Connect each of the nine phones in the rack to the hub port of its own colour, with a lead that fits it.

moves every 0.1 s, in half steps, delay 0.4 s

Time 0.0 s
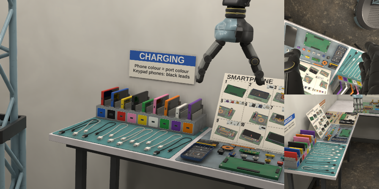C511 R571542548500600500401500512152t500408676i530590678m500590678r470590678e509386505

hold
Ri500503499r500503499
Ri500513494r500513494
Ri500520490r500520490
Ri500528483r500528483
Ri500522485r500522485
Ri500512491r500512491
Ri500506495r500506495
Ri500503497r500503497
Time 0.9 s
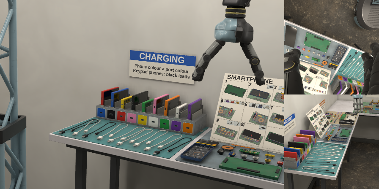C511 R571542549500600500401500512152t500408676i530610668m500590678r470610668e509386505

hold
R491502506t500504500m500497500
R479504517500502500500t500507500m500493500
R462508533500504500500t500510500m500490500
R444514546500506500500t500510499m500490499
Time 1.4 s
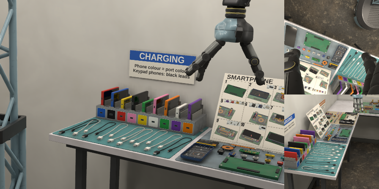C511 R571542549500600500401500512152t500407676i530622659m500590678r470622659e509386505

R427520560500506500500t500510499m500490499
R414522569500508500500t500508500m500490500
R408522577500508500500t500507500m500495500
R404524579500508500500t500506500m500495500
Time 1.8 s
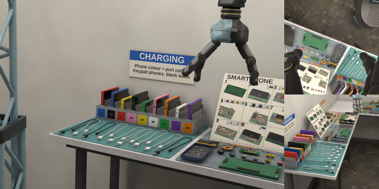C511 R565544553500600500401500514142t500416676i530621660m500581679r470621660e508384511

R402524578498510500500t500507500m500495500
R402524578498510502500t500504501i500502498m500484501r500502498
R404524579500508502500t500497500i500504496m500499500r500504496
R404524579500508500500t500499500i500504496m500502500r500504496
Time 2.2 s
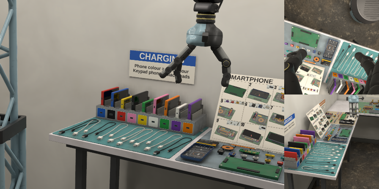C511 R550548567501600500402501519123t500425676i530621660m500571678r470621660e506381524

R404524578500508500500t500501500m500503500
R402526580500508500500t500504499i500503497m500502499r500503497
R404526578500510502500
R404524578500510502500i500503497m500501500r500503497
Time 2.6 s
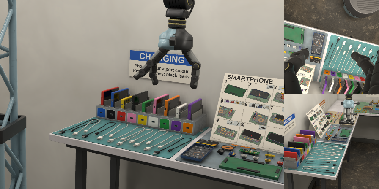C511 R527554586500600500404500527111t500428677i530620661m500563679r470620661e498379552

R406524577500508500500i500503497m500501500r500503497
R402524580500508500500i500503497r500503497
R407522573500508500500i500503497r500503497
R419520564500508500500i500503497r500503497
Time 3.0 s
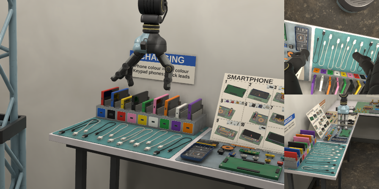C511 R506560603500600500406500534111t500431676i530619662m500566678r470619662e488381574

R437516550500506500500
R454512536500504500500i500505496r500505496
R474506522
R489502508i500505496r500505496
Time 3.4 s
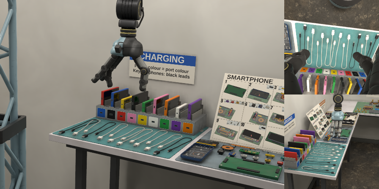C511 R486565620500600500408500540112t500432676i530617664m500567678r470617664e473385594

Ri500505496r500505496
Ri500504496r500504496
Rm500499500
R500500500500506500500t500504500i500503497m500496500r500503497
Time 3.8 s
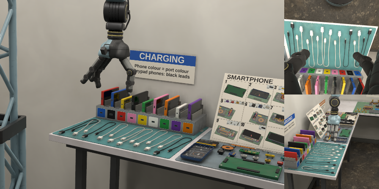C511 R478567627500600500410501543112t500432676i530620661m500567678r470620662e468386600

R500498500498514500500t500507500m500492500
R496496503496528501500t500510500m500490500
R491494504494540499500t500510500m500489500
R483490506491552498500m500489500
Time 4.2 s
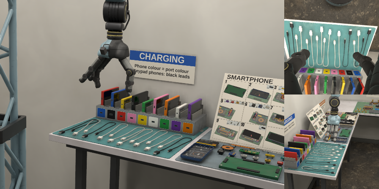C511 R478567627500600500410500543111t500432676i530621661m500566678r470621661e468386600

R475486509491562498500t500506500m500488497
R471484510491568496500t500506500m500488492
R471482508489570494500t500507500m500488488
R468480511489570494500t500508497m500490485
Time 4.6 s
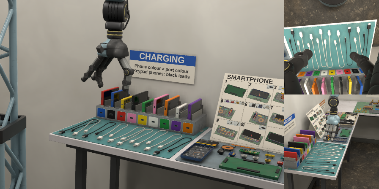C511 R477566627500600497423502564090t500441676i530621661m500555678r470621661e463385603

R466480513488570492500t500510492m500490490
R468480511488570490500t500511488m500491495
R466480511490568490500t500511485m500490499
R466480511489568488500t500511488m500489499e417498532
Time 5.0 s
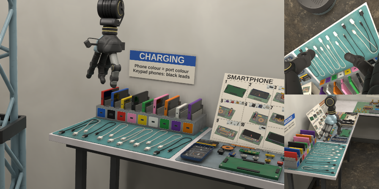C511 R471562629500599490465510593067t500448676i530621661m500538668r470621661e451383609

R466480511489568488500t500508493m500494499e412502531
R464480514489566486500t500506498m500495500e414504528
R466480513488566484500t500505500m500497500
R466480511488568482500t500505501
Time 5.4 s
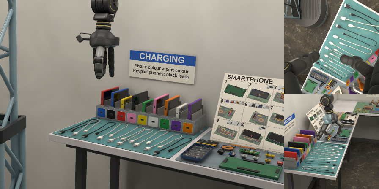C511 R463558632499598482518517597041t500462662i530621661m500527661r470621661e435382616

R465480509488566482500t500505501
R466480511488566482500t500506501
R466480513488566480500
R468480513489566478500t500500499
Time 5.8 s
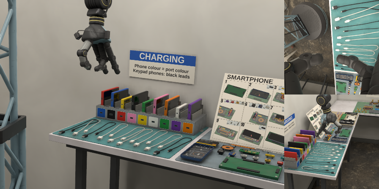C511 R456553634499597475565520573027t500470657i530621661m500521660r470621661e416383621

R468482511489564476500t500502499i500503498m500495498r500503498
R471484508489560478500t500501500i500504496m500500501r500504496
R477488507490552480500t500501500i500503497m500498500r500503497
R485492505493538485500t500502500m500502501
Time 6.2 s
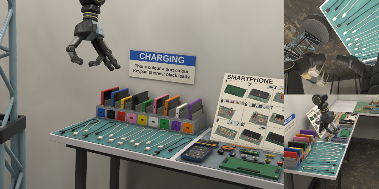C511 R449549637498595468594513530021t500476658i530621661m500520660r470621661e399385624

R491494504494524491500i500501499r500501499
R496496503497512495500r500501499
Rt500501500
R500500498500500500500
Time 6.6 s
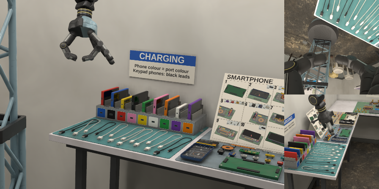C511 R443546639498593462599497488019t500476658i530624658m500518660r470624658e386390626

hold
hold
R500502500
R500510500e496512501
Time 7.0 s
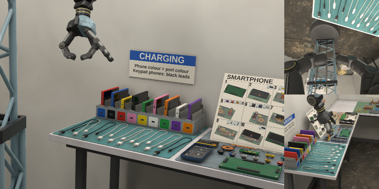C511 R442545639498592461598494480018t500478658i530624657m500519660r470625657e385391626

R500518500e496522499
R500528500e498530498
R500534500e498536500
R500542500e500542502
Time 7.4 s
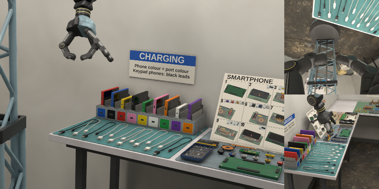C511 R442546639498592461598494480018t500478658i530624657m500519660r470625657e385392626

R500550500e503548504
R500550500e503548504
R500542500e500542502
R500536500e500536500
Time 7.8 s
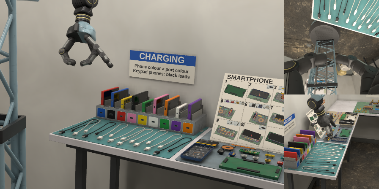C511 R442553639497592461598494480018t500478658i530624657m500519660r470625657e384399627

R500536498e500536500
R500538500e500538500
R500536500e500538498
R500538500e500540498
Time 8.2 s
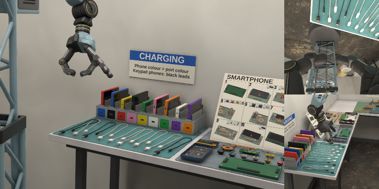C511 R442562639498592461598494480018t500478658i530624657m500519660r470625657e384407627

R500542498e500542500
R500542500e500542500
R500542500e500542500
R500540500e500542500
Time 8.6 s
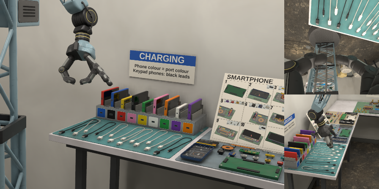C511 R442571639498592461598494480018t500478658i530624657m500519660r470625657e384417627

R500542500e500542500
R500544500e502544500
R502544500e500544500
R502542500e500542500
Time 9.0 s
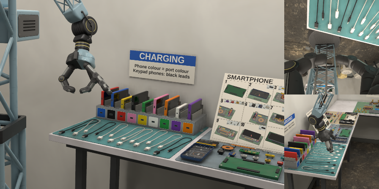C511 R442581639497592461598494480018t500478658i530624657m500519660r470625657e384426627

R500542500e500542500
R500540500e500540500
R500538500e500538500
R500536498e500536498
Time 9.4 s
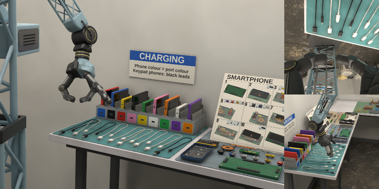C511 R442590639498592461598494480018t500478658i530624657m500519660r470625657e384436627

R500542498e500542500
R500542500e500542500
R500540500e500542500
R500536500e500538498
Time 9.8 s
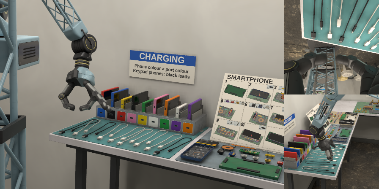C511 R442599639498592461598494480018t500478658i530624657m500519660r470625657e385444627

R500530500e497534496
R500520500e497524496
R500510500
hold
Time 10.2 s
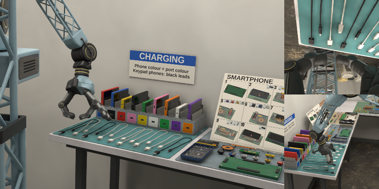C511 R442607639497592461598494480018t500478658i530624657m500519660r470625657e384453627

hold
hold
hold
R500508498500502500500
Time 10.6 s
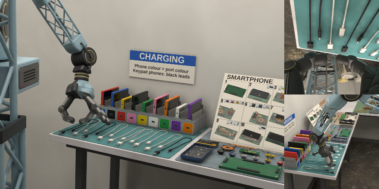C511 R442610639497592461598494480018t500478658i530624657m500519660r470625657e384456626

R499516496
R499526494500502500500
R499534496500504500500
R500536498
R500532498
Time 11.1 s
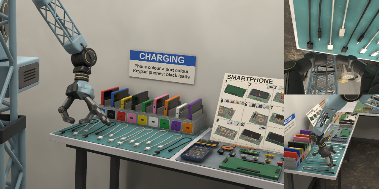C511 R442611639497592461598494479018t500478658i530624657m500519660r470625657e384457627

R500524498
R500518500
hold
hold
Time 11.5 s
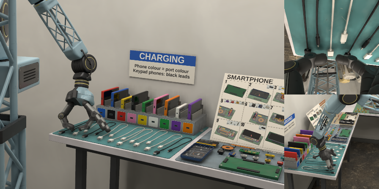C511 R442619638496592460597494477018t500478658i530624657m500519660r470625657e386463629

Rt500499501
hold
hold
hold
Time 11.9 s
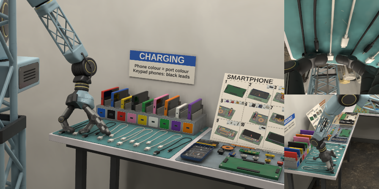C511 R442621638497592461597494477017t500479657i530625657m500519660r470625657e387464630

Rt500498501
hold
Rt500498502i500499501
hold
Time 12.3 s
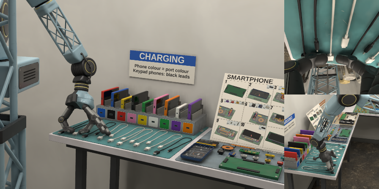C511 R442621638497592461597494477017t500479657i530625656m500519660r470625657e386464630

R500500498
R499498496t500497502
R497500496
R498504498
R500508498
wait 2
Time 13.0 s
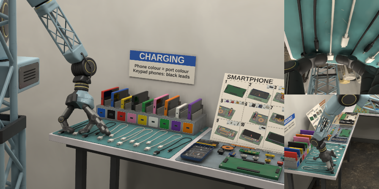C511 R442621638497592461597494477018t500478658i530624657m500519660r470625657e386464630

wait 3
Rt500501501m500498500
Rt500504501m500495500
Rt500505500m500495500
Rm500495500
Rt500503501m500495500
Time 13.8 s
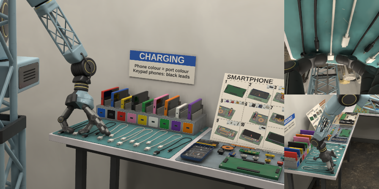C511 R441621638497592461597494477018t500478658i530625657m500519660r470625657e386464630

Rt500499500m500498499
R502506500t500501499i500496504m500495497r500496504
Ri500493506r500494505
Rt500503500m500495498r500493506
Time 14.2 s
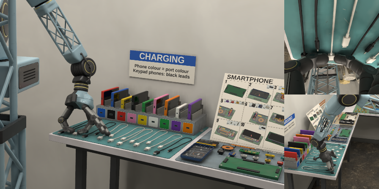C511 R441621638497592461597494477010t500481657i530625656m500514661r470625657e386464630

Rm500494498r500495504
Rt500504499i500493506m500494497r500493505
Ri500492506m500493497r500493505
Rt500505498m500492496r500493505
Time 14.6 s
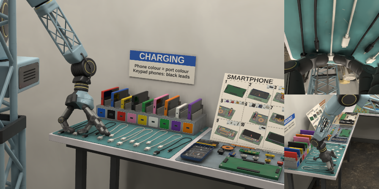C511 R442621638497592461597494477009t500481657i530623658m500513660r470619662e386464630

Rm500491495r500492505
hold
Rt500507498i500492506m500490495r500493504
Rt500507497m500489494r500493504
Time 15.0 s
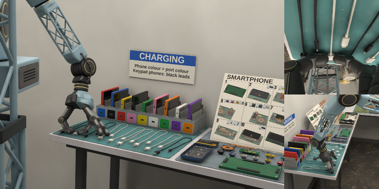C511 R442621638497592461597493477009t500481657i530622659m500513660r470612667e386464630

Rm500488494r500492504
hold
R500502498498500502500t500508497r500495503
R500498498496500503500
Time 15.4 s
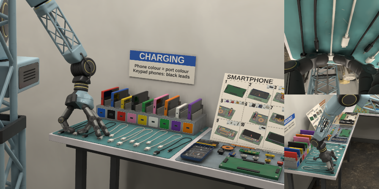C511 R442621638497592461597493477009t500481657i530621660m500513660r470604672e386464630

R500490500495500503500
R500484500493500504500i500492506m500487493r500498501
R500480500493500504500t500508496i500492506r500499500
R500478500493500504500t500506497i500492505m500490495r500499500
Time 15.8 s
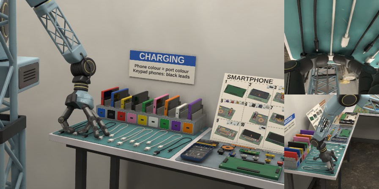C511 R442621638497592460597493477008t500481658i530620661m500513661r470597675e386464630

R500480500494500501500t500504498i500492505m500493496r500499500
R500484500494500501500i500492505r500501500
R500490500i500492505r500502499
Ri500492504m500493497
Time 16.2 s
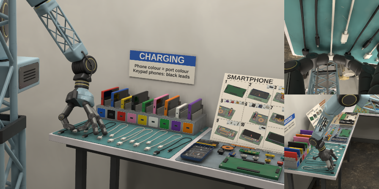C511 R441616638496589456597494478008t500481658i530610668m500513661r470595676e385464629

R500498500
hold
hold
hold
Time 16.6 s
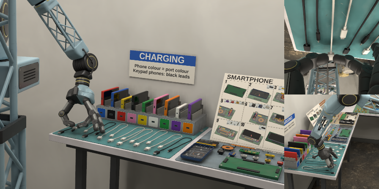C511 R441614638495588453597494478008t500481658i530602673m500513661r470596676e385463629

R501486504t500507497i500502499m500490494r500503498
R502474510500498502500t500510495m500485491
R504468518504486507500t500511494i500500501m500483490r500501500
R507470525509470512500i500498501r500498501
R507476531514454519500t500512493i500496502m500481488r500496502
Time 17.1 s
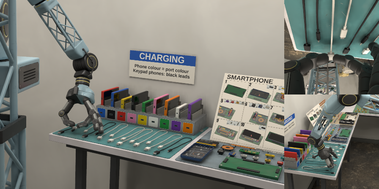C511 R441614638495588453597494478008t500481658i530598675m500513661r470597675e385462629

R505480534517444523500t500514492m500478486
R507484535518438525500t500516490m500475483
R507488535519434523500t500518489m500473481
R507492535519434521500t500519487m500471479e541464481
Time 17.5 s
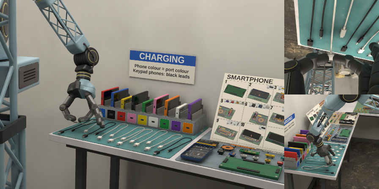C511 R442608641496590456599499489008t500482659i530598675m500513661r470599674e387457627

R507494535518434519500t500520487e541470481
R507498535518432517500t500520486i500501500m500470478r500501500e545472482
R508498537520432516500t500521486e549474481
R507500535519432512500t500521485m500469477e550478483
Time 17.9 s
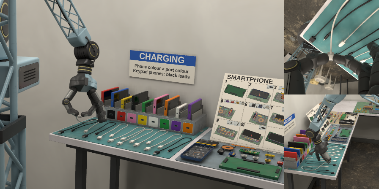C511 R444605650498595468590516541008t500481659i530596676m500513661r470596676e398446622

R507502535519430510500e550482483
R507504535516430509500t500522484i500499500m500468476r500498500e548488486
R509506535515430505500e549492488
R508506537517430503500e549494488
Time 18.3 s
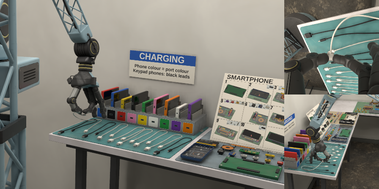C511 R446604658500598480555517582008t500482659i530597676m500512661r470597676e408441618

R508508537517432503500i500499500
R508510537516432499500
R510512539516430497500
R508514539515430495500
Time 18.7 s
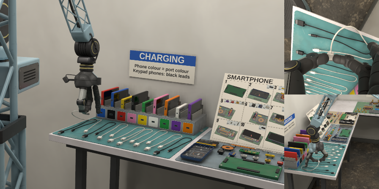C511 R447605666503600492504507600008t500482659i530596676m500512661r470595676e418440616

R511514541515432493500
R513516544514434491500
R514518546514436489500
R514520548512446489500
